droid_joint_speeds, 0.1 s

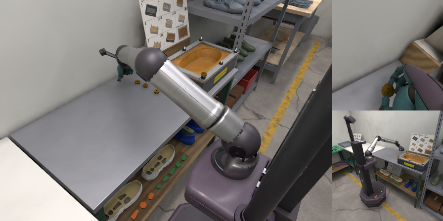R joints -12 61 -46 65 27 32 43, 749 -180 865, 19 10 -98, 50 -87 1, 13, tips 18 27 106, 17 66 108, 7 44 66, -9 40 59, -21 39 54. Torso joints 601. Base. Camera -1 533 1509, 41 -65 -64, -81 -58 7

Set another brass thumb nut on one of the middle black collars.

[0.20, -0.52, 0.12, 0.53, -0.04, -0.17, -0.48, 0.90, 0.000, 0.000, 0.000, 0.000, 0.000, 0.000, 0.000, 0.000, 0.000, 0.000, 0.000, 0.000, 0.000, 0.000, 0.000, 0.000, 0.000, 0.000, 0.00]
